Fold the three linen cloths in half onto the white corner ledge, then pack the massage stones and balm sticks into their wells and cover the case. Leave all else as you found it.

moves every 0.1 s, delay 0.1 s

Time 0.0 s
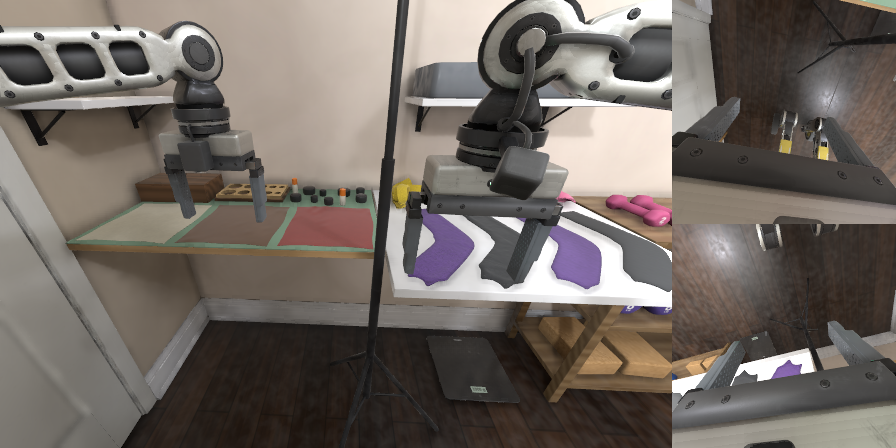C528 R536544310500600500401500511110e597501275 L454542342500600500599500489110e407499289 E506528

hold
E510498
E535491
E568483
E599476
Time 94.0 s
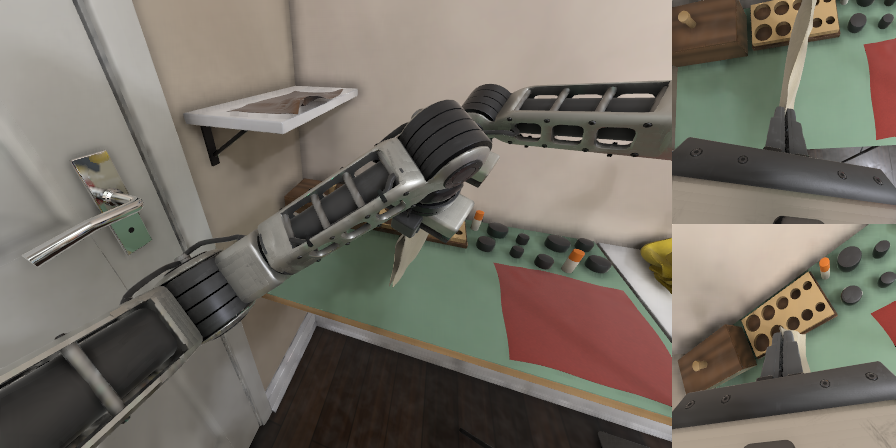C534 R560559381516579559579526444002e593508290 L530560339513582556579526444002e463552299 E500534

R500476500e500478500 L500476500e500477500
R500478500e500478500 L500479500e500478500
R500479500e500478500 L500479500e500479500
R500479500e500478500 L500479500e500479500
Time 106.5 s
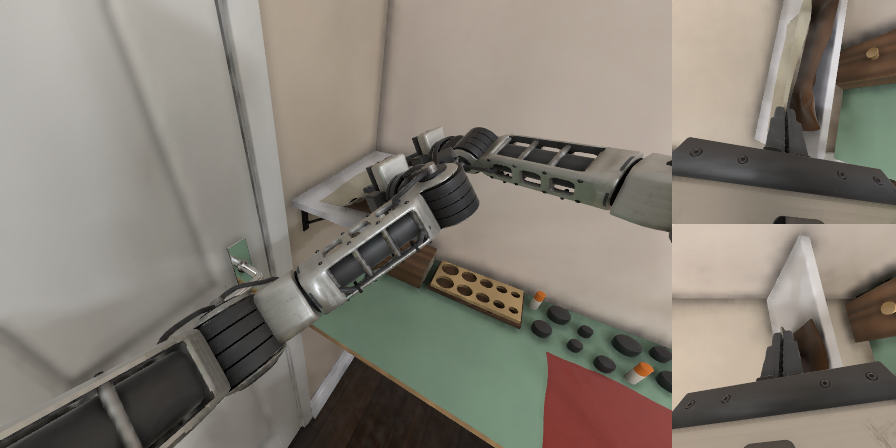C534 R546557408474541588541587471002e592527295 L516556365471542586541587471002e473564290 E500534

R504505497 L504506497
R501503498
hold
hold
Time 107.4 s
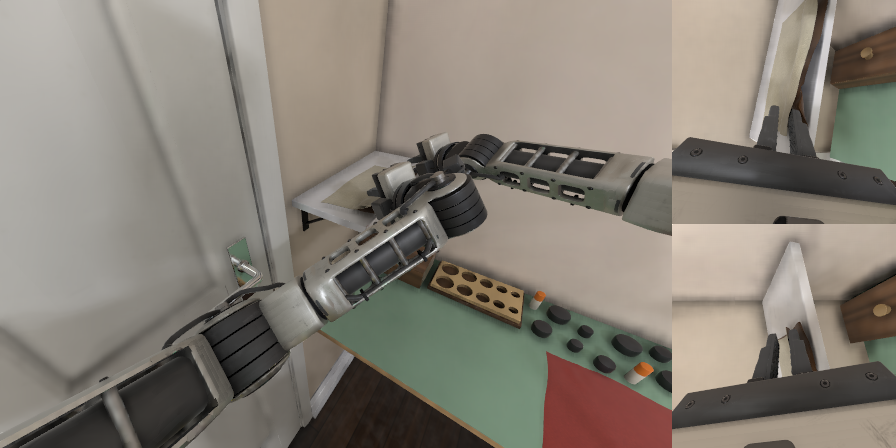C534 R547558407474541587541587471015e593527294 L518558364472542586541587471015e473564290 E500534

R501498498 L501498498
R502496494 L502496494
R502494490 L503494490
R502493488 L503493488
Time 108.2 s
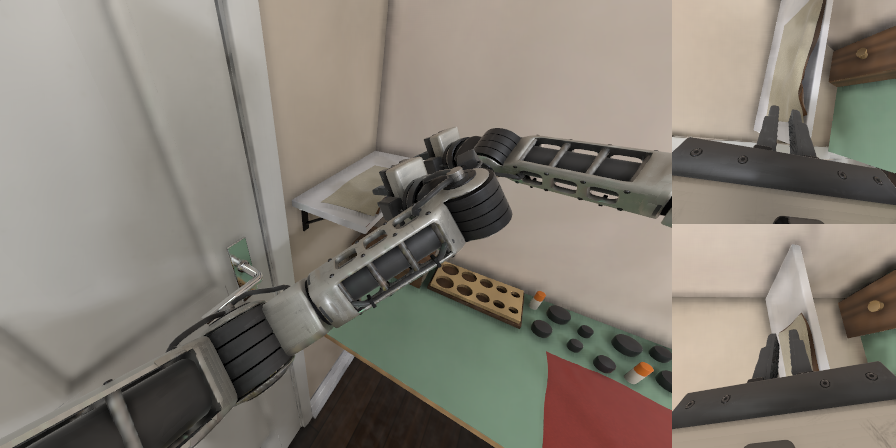C534 R549553398474541588541587471015e601526289 L520553356472542586541587471015e474564290 E500534

R500495489 L499494489e497494505
R499496492 L499496492
hold
R500499499
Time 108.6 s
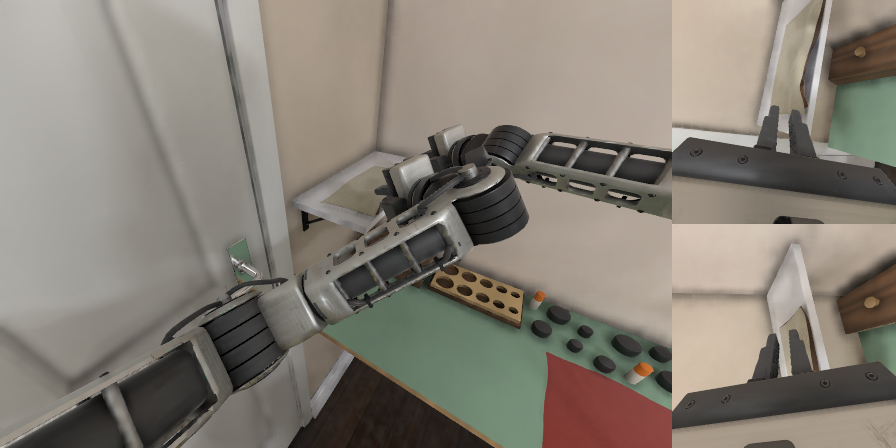C534 R549551395474541588541587471015e603525287 L520551352472542586541587471015e473563291 E500534

hold
hold
hold
Le496494505
Le492487510
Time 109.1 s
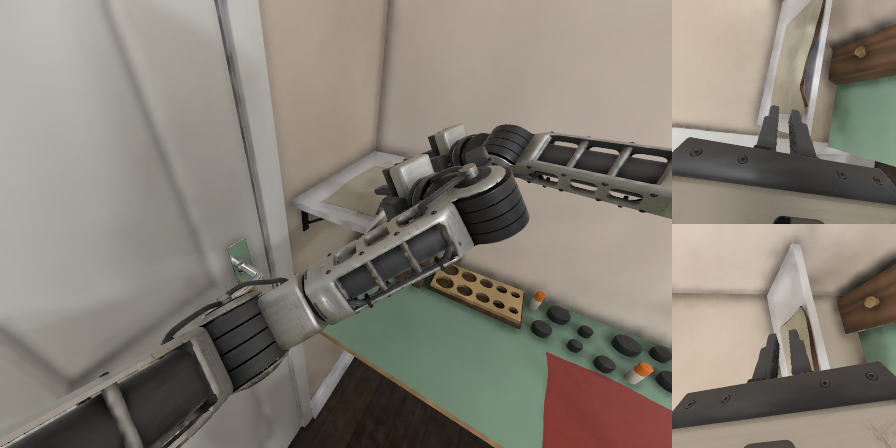C534 R549551395474541588541587471015e603525287 L520551352472542586541587471015e473562292 E500534

L500499500e491485511
Le494488508
L500500500
hold
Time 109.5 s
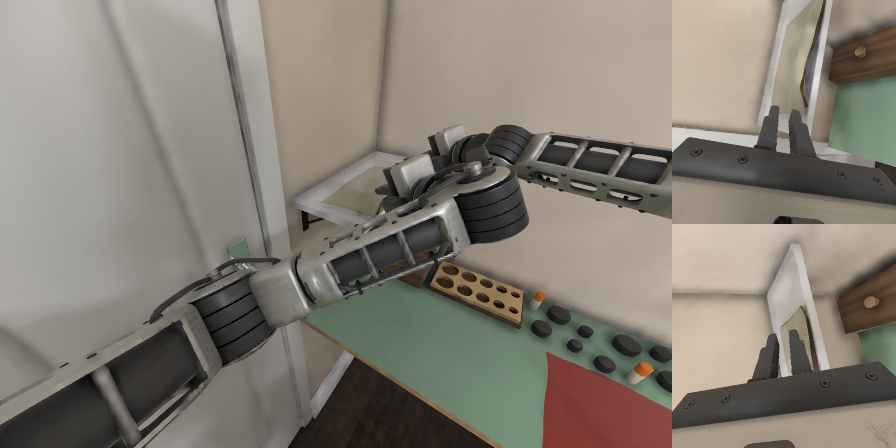C534 R549551395474541588541587471015e603525287 L520551352471542586541587472015e470557295 E500534

hold
B500500496
B500500483
B500500466
R503500499 B500500451
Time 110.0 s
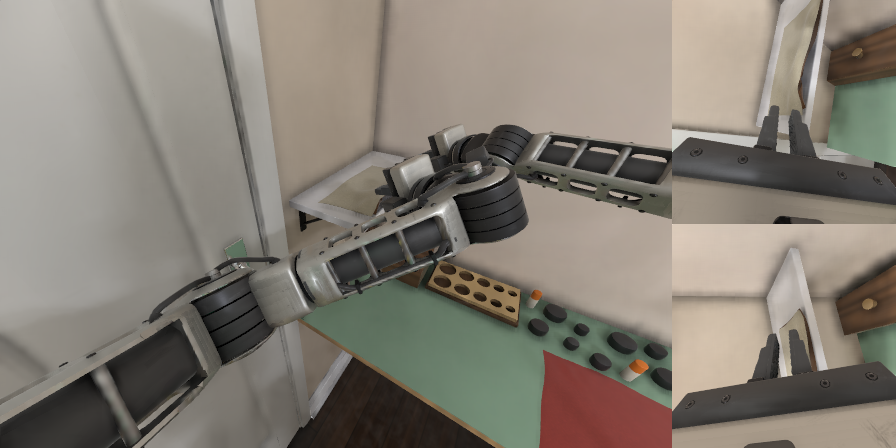C534 R549551395474541588541587471015e603525287 L520551352472542586541587471015e470557295 E500534

R503500499 L502500499 B500500442
B500500441
B500500449
B500500463
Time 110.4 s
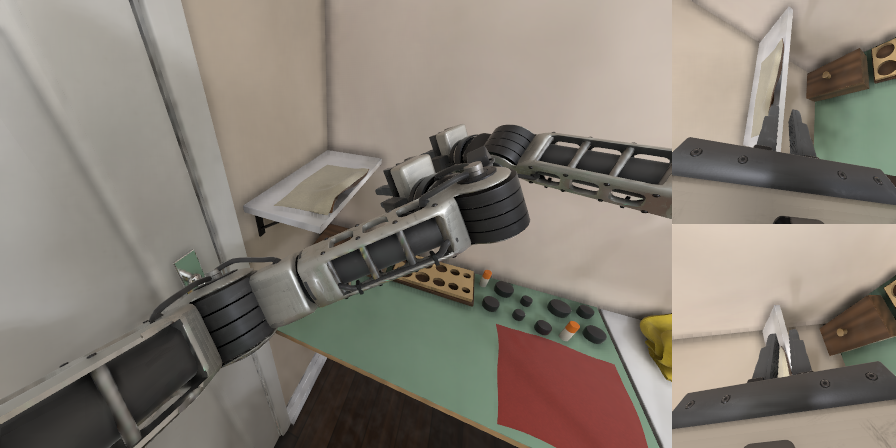C534 R549551395474541588541587471015e604525285 L520551352471542586541587471015e471557295 E500534

L499500501 B500500481
R498500501
R497500501 L498500501
hold
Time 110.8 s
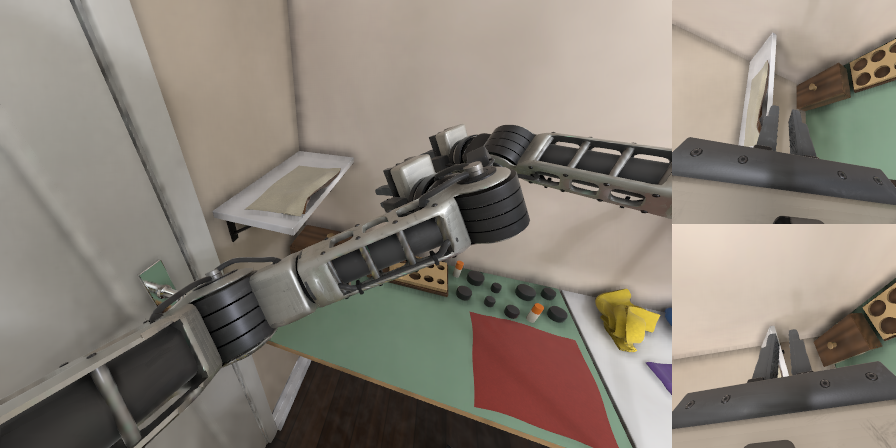C534 R549551395474541587541587472015e603525287 L520551352471542586541587471015e470557295 E500534

hold
hold
hold
hold
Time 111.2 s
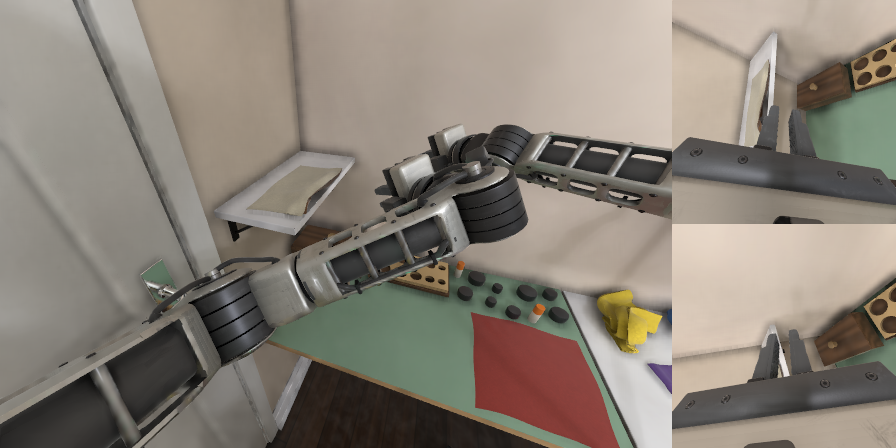C534 R549551395474541587541587471015e603525287 L520551352472542586541587471015e470557295 E500534

R500502500 L500502500
R500506500e500506500 L500506500e500506500
R500512500e500513500 L500512500e500513500
R500518500e500518500 L500518500e500518500
R500522500e500521500 L500522500e500521500
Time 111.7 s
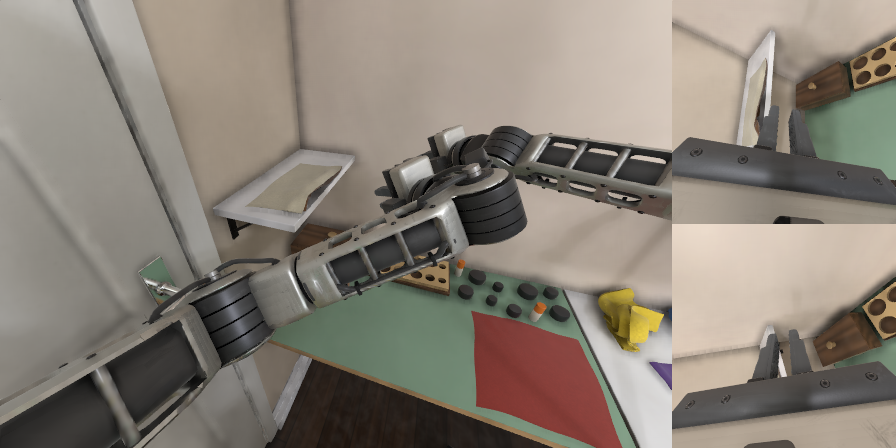C534 R549552395474541588541587471015e603526287 L520552352472542586541587471015e470557295 E500534

R500527500e500524500 L500526500e499524499
R500525500e500523500 L500524500e499523499
R500520500e500521500 L500521500e500520500
R500519500e500520500 L500520500e500520500
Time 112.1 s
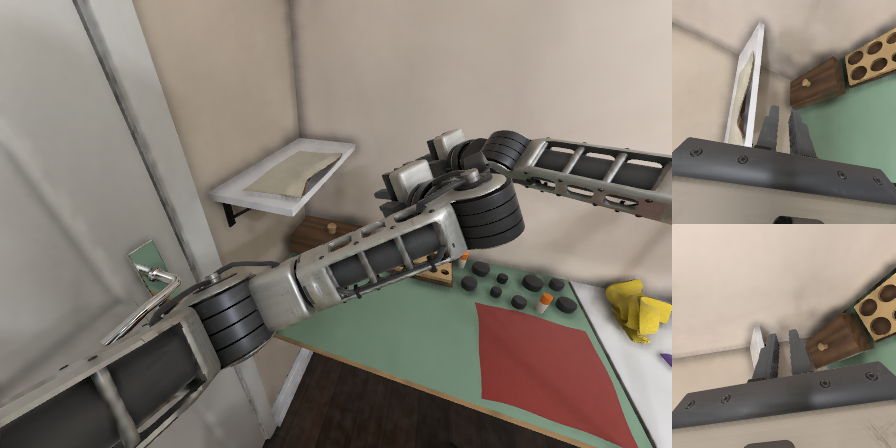C534 R549553395474541588541587471015e603528287 L520553352472542586541587471015e470559294 E500534

R500519500e500519500 L500519500e500519500
R500518500e500518500 L500518500e500518500
R500517500e500518500 L500517500e500518500
R500519500e500519500 L500519500e500519500
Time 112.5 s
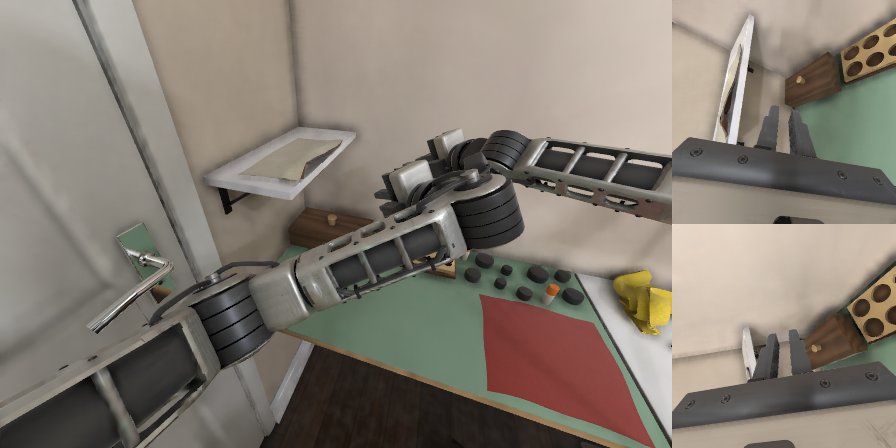C534 R549553395474541587541587471015e603527287 L519553352472542586541587471015e470558295 E500534

R500519500e500519500 L500519500e500519500
R500519500e500519500 L500520500e500519500
R500518500e500518500 L500518500e500518500
R500518500e500518500 L500518500e500518500
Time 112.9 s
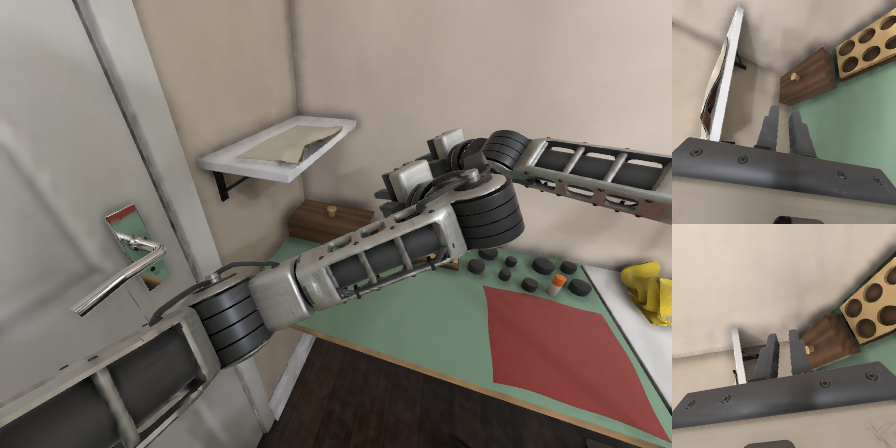C534 R549553395474541587541587471015e603528287 L520553352472542586541587471015e470559295 E500534

R500518500e500518500 L500517500e500518500
R500518500e500518500 L500518500e500519500
R500518500e500519500 L500519500e500519500
R500518500e500519500 L500519500e500519500
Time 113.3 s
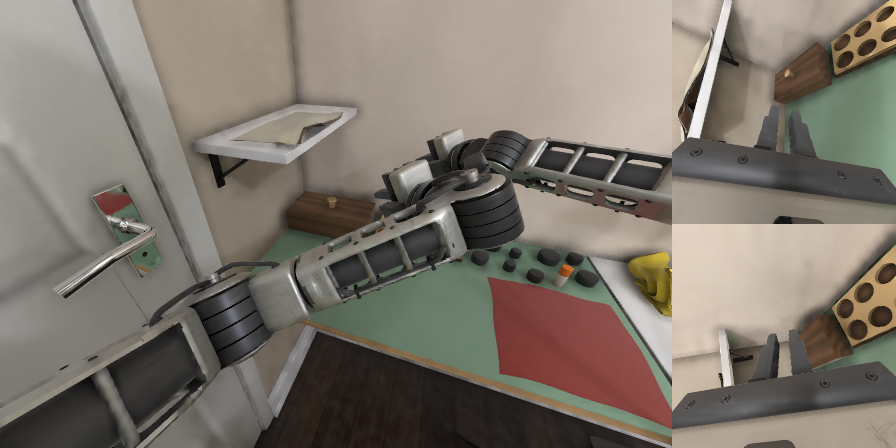C534 R549553395474541588541587471015e603527287 L520553352472542586541587471015e470558295 E500534

R500517500e500517500 L500517500e500517501
R500513500e500515500 L500512500e501515501
R500507500 L500506500e501509501
hold
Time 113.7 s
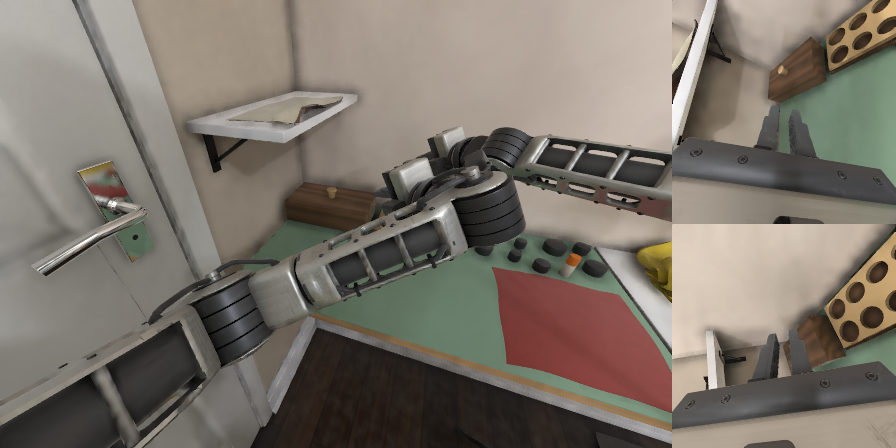C534 R549551395474541587541587471015e603526287 L520551352472542586541587471015e470557295 E500534

L500500500
hold
hold
hold
R500505498499500498500 L500505498499500498500
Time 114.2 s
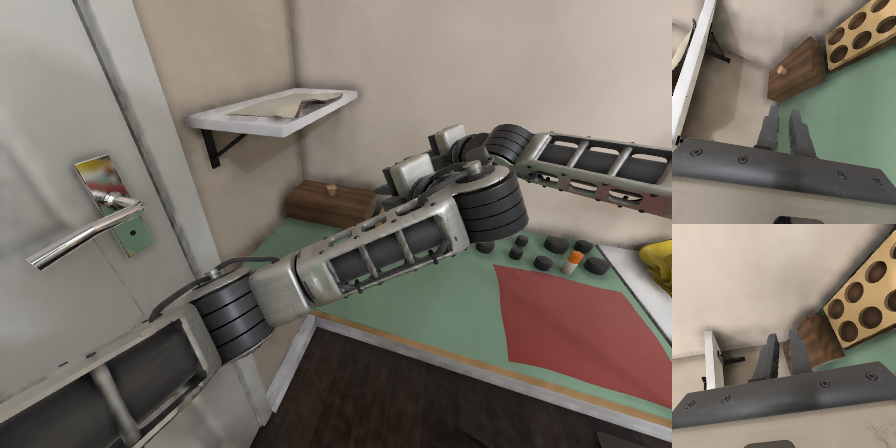C534 R549551395474541588541587471015e603526287 L520551352472542586541587471015e470557295 E500534

R501510496497500495503 L501510496497500495503
R503515494495501493500 L501515494495501493500
R503518492493501491500 L501519493493501491500
R503520492493501490500 L501521493493501490500
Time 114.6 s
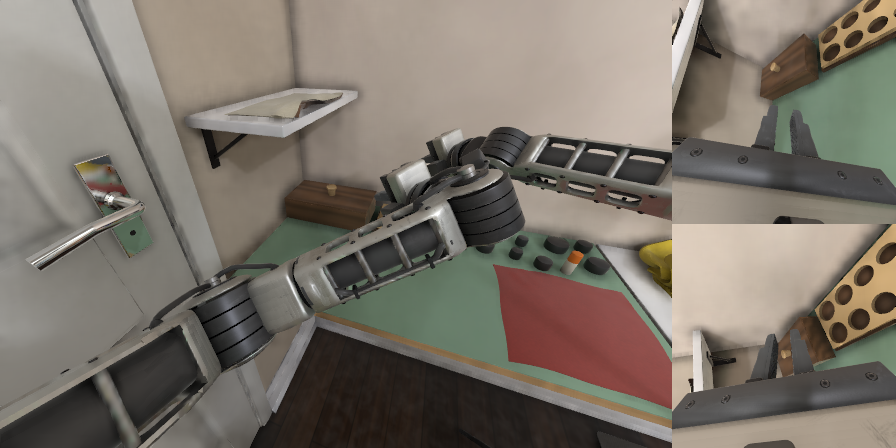C534 R549556393479548585547581466018e603525287 L520556350476549584548581466018e469562293 E500534

R503520492493501490500 L501520493493501490500
R503520492493502490500e494493504 L500520494493502490500
R503519492493503490504e493494505 L499520495493503491504
R503519493492503490500 L498520495492503491500
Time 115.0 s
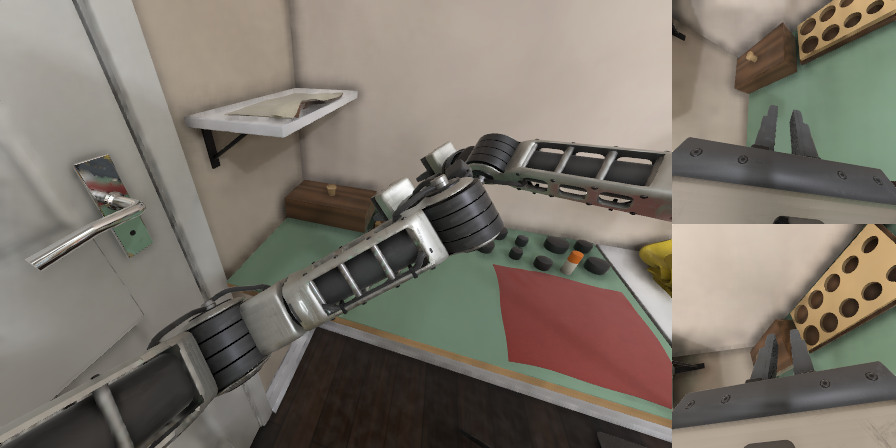C534 R551565389489559580558569457019e600523289 L520565347486560578558569457019e466569290 E500534

R504520493492504491500 L498519496492503491500
R504518493492504491500 L497518497493504491500
R503517493492504491503 L497518499493504491503
R503517494493504491500 L498517500492504491500
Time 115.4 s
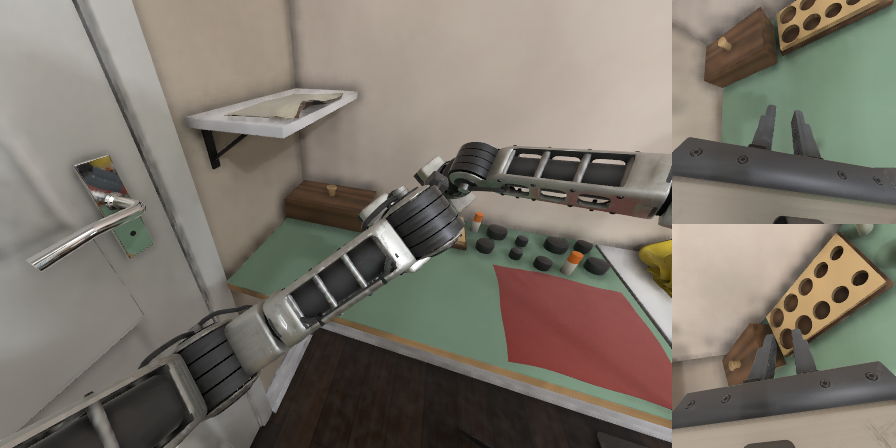C534 R552573386502569572564555446025e596523292 L519573346499570571564555447025e462575287 E500534

R504518495493505491500 L497517500492505491500
R504517495492505492500 L497517500493505491500
R502515495492505492504 L496516502493505492504
R503515495492506492500 L496514502492506493500
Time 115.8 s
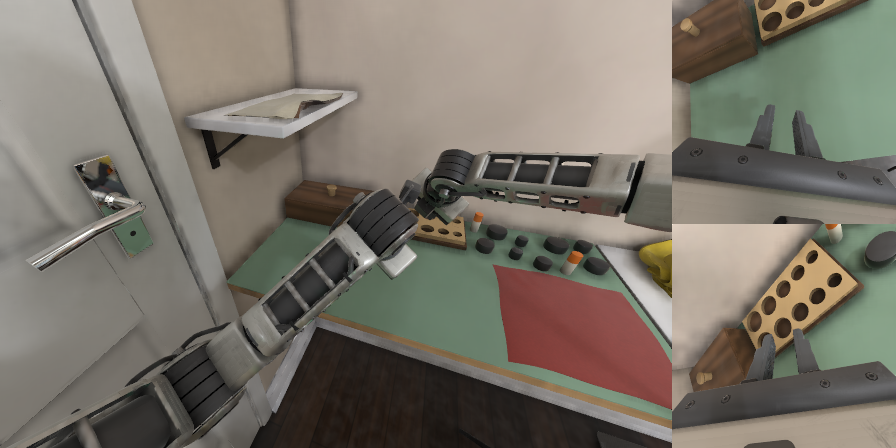C534 R554581383518576562566537435029e590524296 L518581346516578561566537435029e457581284 E500534

R503515495492507492500 L494514503492507493500
R503514495493507493500 L494514505493507493500
R503513495493507494504 L494513506493507494504
R503512494493508495500 L493511506493508494500
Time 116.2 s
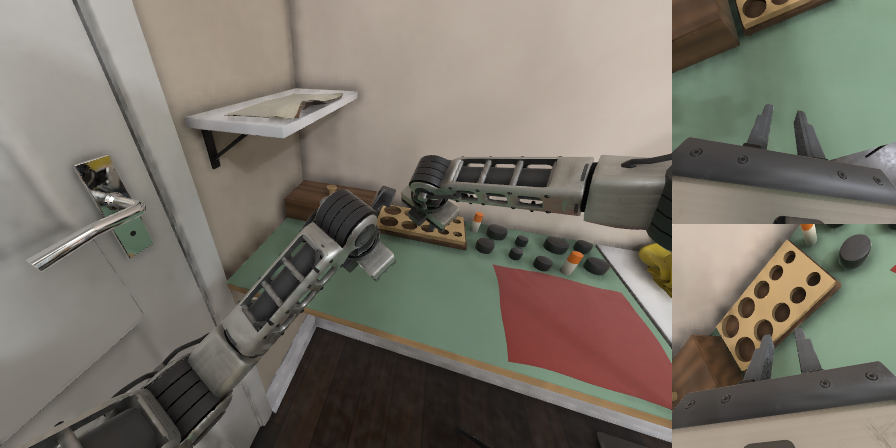C534 R555587382531579552563524426033e582526299 L515587348528581551563525426033e453583283 E500534

R502511494493509495500 L492511507493509495500
R502510494493510495500 L492511508493509495500
R502509494493510495504 L493510508493509495504
R501509493493509496500 L493509509494510496500
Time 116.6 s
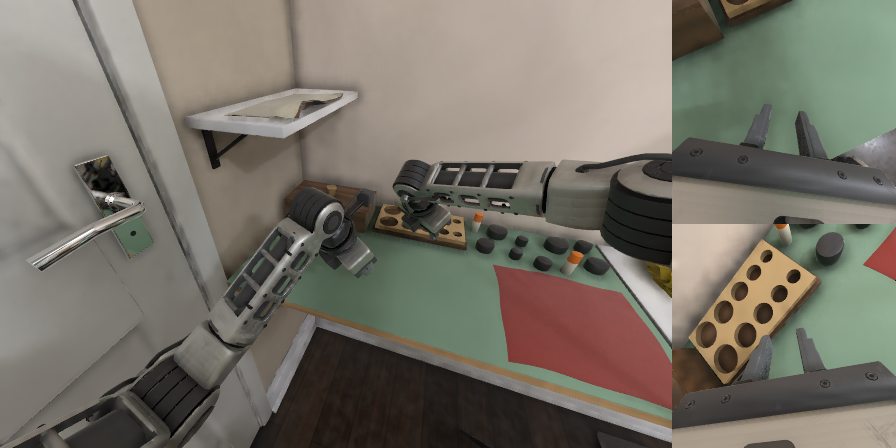C534 R556591379543581538553511416037e574528302 L512591351541583537554511416037e449583284 E500534

R501509493494509496500 L493508509494510497500
R501507495495508497500 L494506507495508497500
R500505496496506498500 L495504505496505498500
R500502498 L498502503498502499500
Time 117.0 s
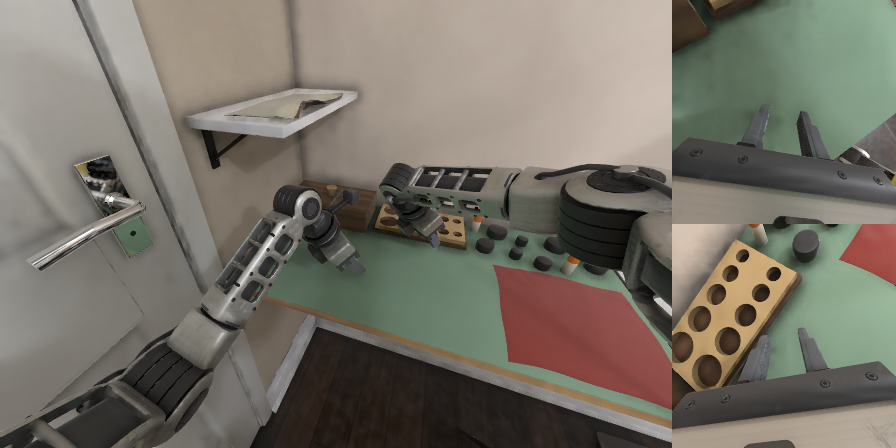C534 R557595376552582525542501409037e566532304 L509595354549584524542501409037e447580286 E500534

hold
hold
hold
Re497497500
Re495492500
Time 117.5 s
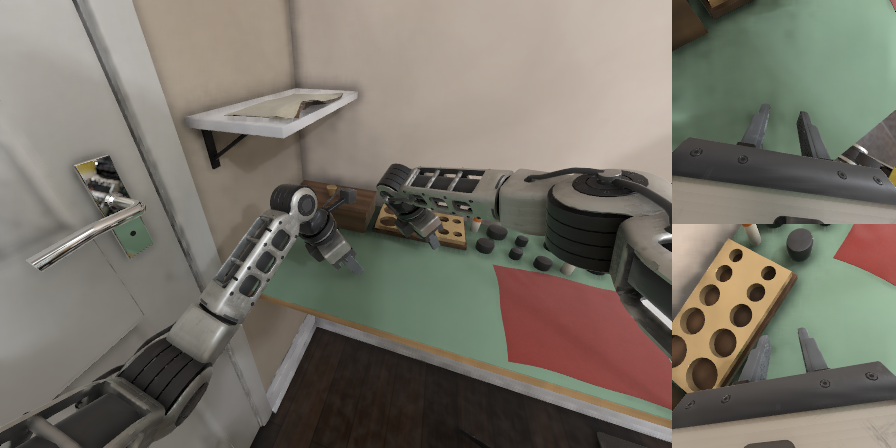C534 R557595376552582524541500409037e566532304 L509595355550584523541500409037e447580287 E500534

Re492486500
Re491482501
Re490484501
Re490486500
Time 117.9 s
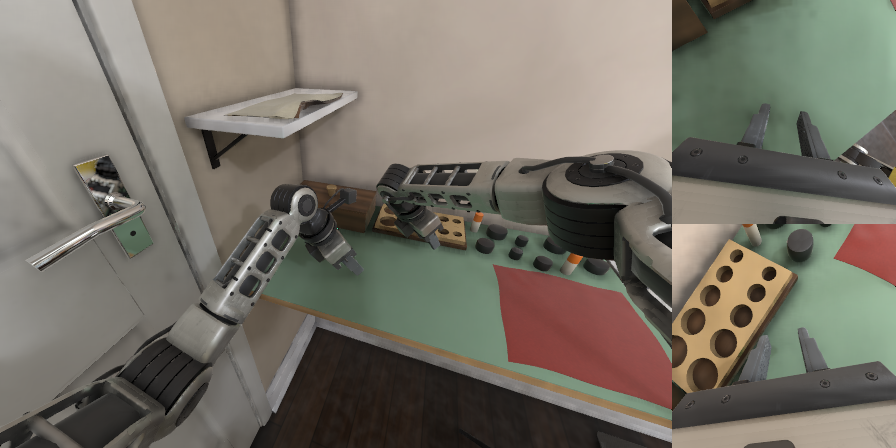C534 R557595376552582524541500409037e562526304 L509595355550584523541500409037e447580287 E500534

Re490488500
Re490490500
hold
hold
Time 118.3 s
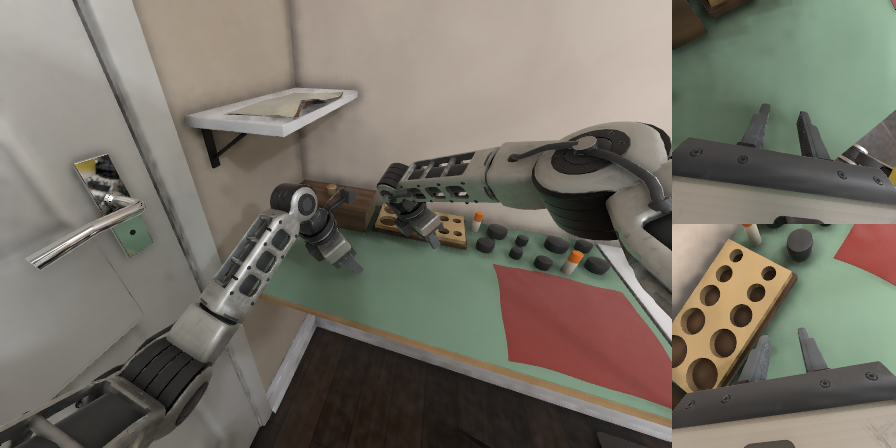C534 R557595376552582524541500409037e559521304 L509595355550584523541500409037e447580287 E500534

hold
B500500499
B500500491
B500500479
R501500500 B500500465
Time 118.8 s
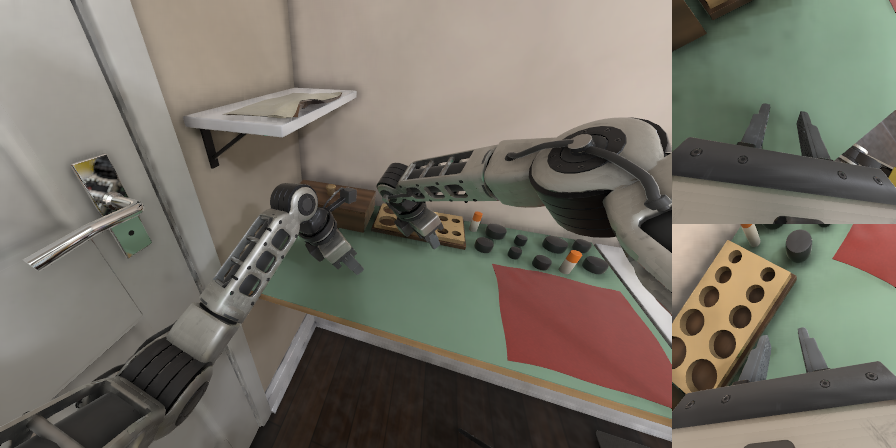C534 R557595376552582524541500409037e560521304 L509595355550584523541500409037e448580287 E500534

R502500500 B500500453
L501500499500501500500 B500500443
R501500499 B500500435
L501500500 B500500430
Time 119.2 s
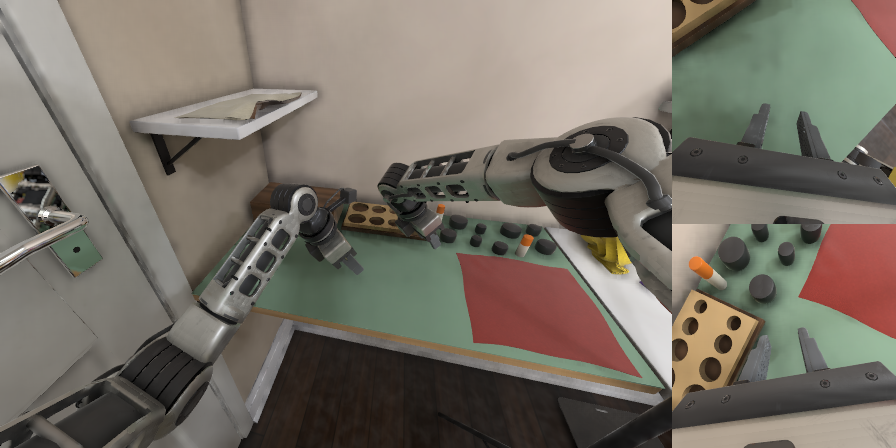C534 R557595376552582524541500409037e559521304 L509595354550584522541500409037e447580287 E500534

R501500500 B500500427
B500500426
B500500428
B500500433
